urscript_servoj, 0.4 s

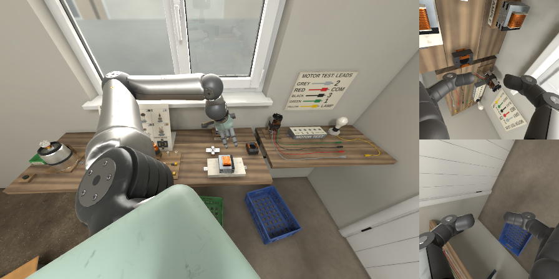R joints 93 83 -108 125 -57 -45 -52, 514 -452 151, 58 -29 -76, -79 0 -61, 38, tips 0 -29 129, 23 103 129, 0 27 131, -23 103 129. L joints 118 81 -112 130 -80 -31 12, 515 444 259, 58 28 -77, 37 75 55, 37, tips 0 28 129, 23 -102 129, 0 -27 130, -23 -103 129. Torso joints 738. Base. Head 52 43. Camera 105 65 689, 45 57 -69, 78 -62 0
servoj([1.6302, 1.4428, -1.8919, 2.1883, -1.0002, -0.7814, -0.9050]) # right
rq_move(178) # right
set_thumb([0.000, -0.029, 0.129]) # right
set_index([0.023, 0.103, 0.129]) # right
set_middle([0.000, 0.027, 0.131]) # right
set_ring([-0.023, 0.103, 0.129]) # right
servoj([2.0677, 1.4085, -1.9599, 2.2638, -1.3880, -0.5396, 0.2093]) # left
rq_move(180) # left
set_thumb([0.000, 0.028, 0.129]) # left
set_index([0.023, -0.102, 0.129]) # left
set_middle([0.000, -0.027, 0.130]) # left
set_ring([-0.023, -0.103, 0.129]) # left
set_torso([0.738])
set_base([0.000, 0.000, 0.0000])
set_head([0.9013, 0.7571])

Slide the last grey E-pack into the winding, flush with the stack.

halt
